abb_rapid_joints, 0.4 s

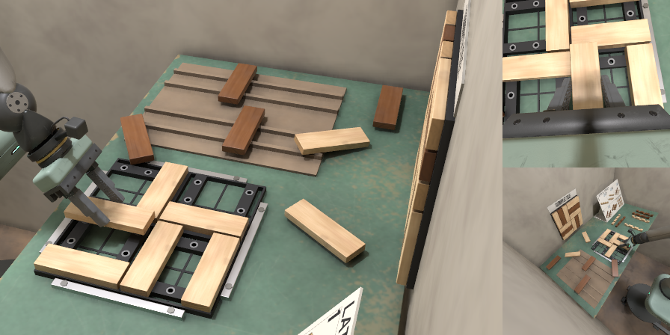R joints 12 10 -8 134 -85 -13 -110, 502 -115 55, 62 0 -79, 0 -100 0, 45. Torso joints 405. Camera 954 -769 765, -23 74 -64, 96 29 -1
MoveAbsJ [11.7,10.4,-8.3,134.2,-85.3,-13.3,-109.6], vmax, fine, tool0;
g_MoveTo 44.9;
Set_torso [405.2];

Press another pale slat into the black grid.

MoveAbsJ [10.2,12.5,-9.7,135.2,-71.4,-14.1,-123.5], vmax, fine, tool0;
g_MoveTo 35.1;
